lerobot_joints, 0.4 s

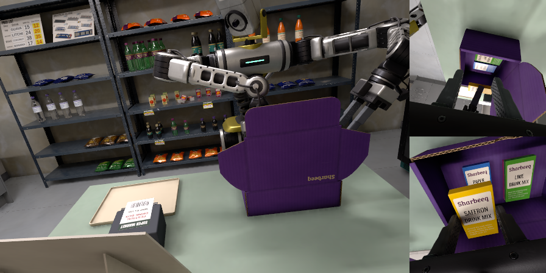R joints 100 22 -110 93 84 -69 72, 507 -69 122, 26 -1 -97, -1 100 -1, 54. L joints 101 50 -106 87 131 -67 -68, 485 169 190, -6 -59 -81, 100 -8 -2, 44. Torso joints 457. Base. Camera 1125 -210 457, -93 -3 -35, 2 99 -15
{"right_j1.pos": 100.2, "right_j2.pos": 22.2, "right_j3.pos": -110.4, "right_j4.pos": 92.8, "right_j5.pos": 84.1, "right_j6.pos": -68.6, "right_j7.pos": 72.1, "right_grip.pos": 49, "left_j1.pos": 100.8, "left_j2.pos": 50.3, "left_j3.pos": -106.0, "left_j4.pos": 86.9, "left_j5.pos": 131.1, "left_j6.pos": -67.2, "left_j7.pos": -68.3, "left_grip.pos": 40, "t1.pos": 457.1, "forward.pos": 0.0, "left.pos": 0.0, "turn_left.pos": 0.0}

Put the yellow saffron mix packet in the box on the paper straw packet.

{"right_j1.pos": 98.7, "right_j2.pos": 19.9, "right_j3.pos": -110.5, "right_j4.pos": 90.8, "right_j5.pos": 82.9, "right_j6.pos": -68.0, "right_j7.pos": 75.2, "right_grip.pos": 46, "left_j1.pos": 100.8, "left_j2.pos": 50.3, "left_j3.pos": -106.0, "left_j4.pos": 86.9, "left_j5.pos": 131.2, "left_j6.pos": -67.2, "left_j7.pos": -68.3, "left_grip.pos": 40, "t1.pos": 457.2, "forward.pos": 0.0, "left.pos": 0.0, "turn_left.pos": 0.0}
